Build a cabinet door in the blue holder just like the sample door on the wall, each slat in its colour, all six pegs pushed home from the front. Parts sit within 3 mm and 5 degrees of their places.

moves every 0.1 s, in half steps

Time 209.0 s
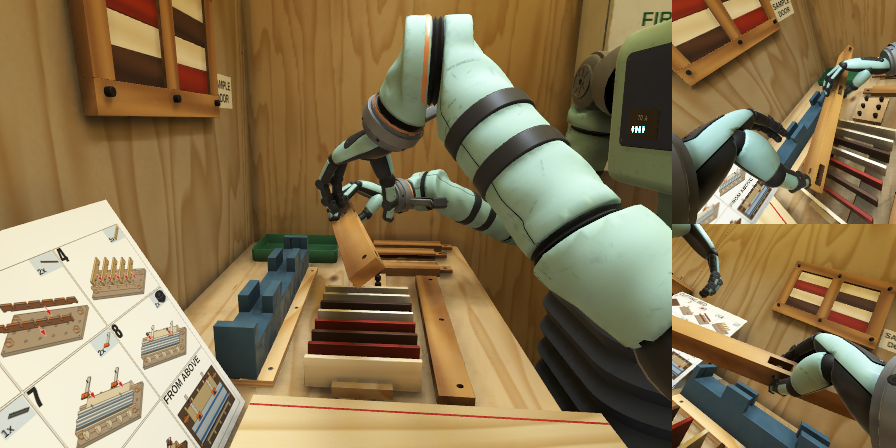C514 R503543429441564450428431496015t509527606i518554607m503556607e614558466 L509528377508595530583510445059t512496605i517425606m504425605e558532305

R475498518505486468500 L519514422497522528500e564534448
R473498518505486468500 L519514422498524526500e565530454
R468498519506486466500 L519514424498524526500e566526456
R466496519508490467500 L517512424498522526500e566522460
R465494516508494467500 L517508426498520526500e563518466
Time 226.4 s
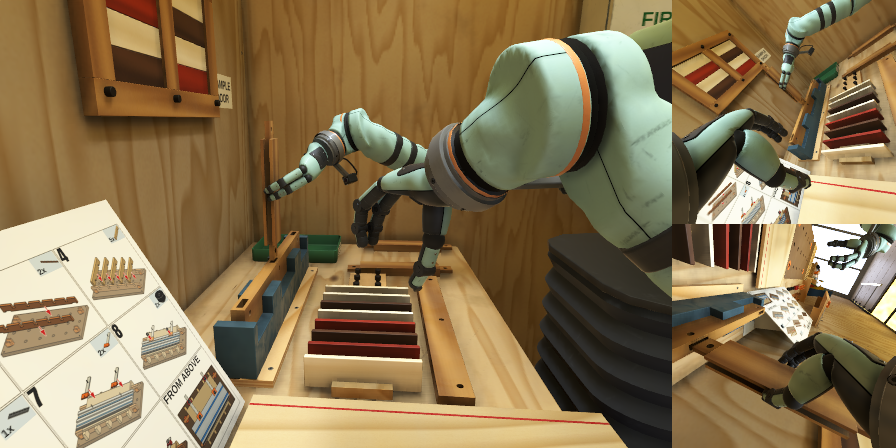C514 R474531433414551497503499400035t513514604i517563605m503560605e573530484 L514532347481594528554534423059t512496605i517425606m504425605e585542286

R502508500
R502512500
R504514501
R504518501
R502520500
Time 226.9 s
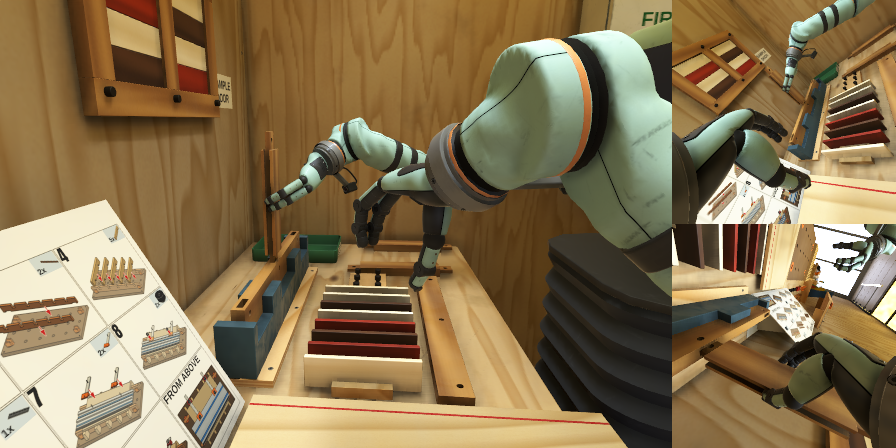C514 R474536433414551497503499400035t513514604i517563605m503560605e574531483 L514532346481594528554534423059t512496605i517425606m504425605e585541286

R502520500t500520496i500484496m500495499
R504518501
hold
R502500498
hold
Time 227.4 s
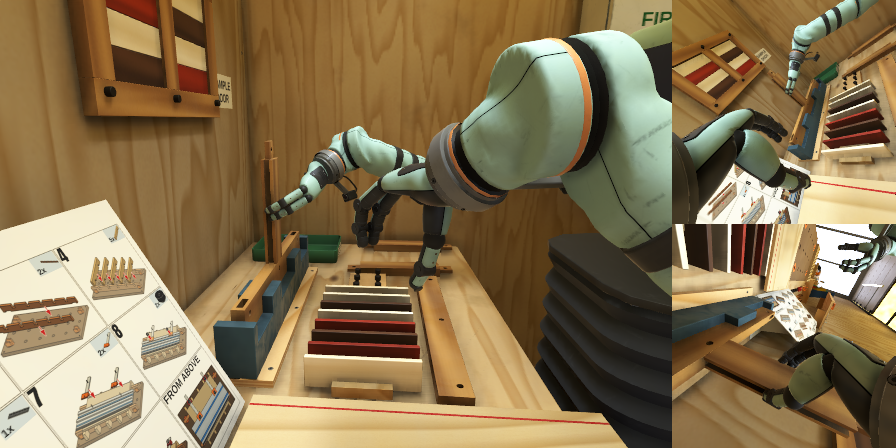C514 R474540433414551497503499400035t512514604i517563605m503561605e575533482 L515532346481594528554534423059t512496605i517425606m504425605e585541286

R502498500
Rt501515498i500488498m500496499
Rt500505500i500496500m500498500
Rt500499500i500501500m500501500
R502496498t500499500i500501500m500502500
R506494499t500499500i500502500m500502500
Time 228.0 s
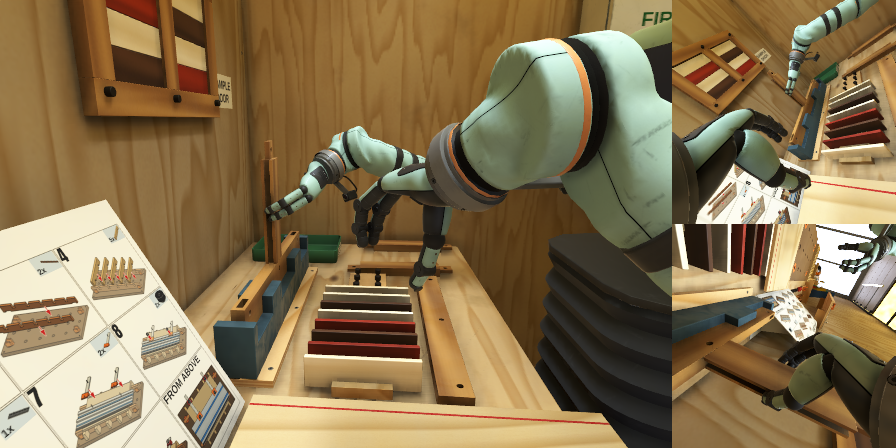C514 R474540433414551497503499400040t512512605i517566606m503562605e575533482 L514532346481594528554534423059t512496605i517425606m504425605e585542287

R530480501t500499500i500502500m500503500e514506511
R554464503t500495500i500505500m500507500e529508523
R551458509495508495500t501491500i500508500m500511500
R536458512488516490500i500506500m501509500
R522466514484522487500t501497500m501505500
